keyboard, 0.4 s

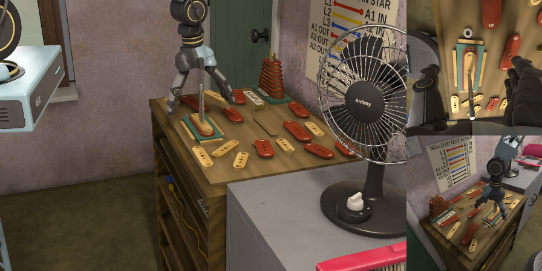R -18 551 1427, 10 99 3, 94 -10 33, 152, tips 0 -92 176, 30 89 178, 0 89 178, -30 90 178. Camera 642, -1 42 91, 100 1 0

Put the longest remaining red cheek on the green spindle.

> a6 f2 w48 q2 j1 x24 thumb 0 12 1 index 0 -14 0 middle 0 -13 0 ring 0 -14 0
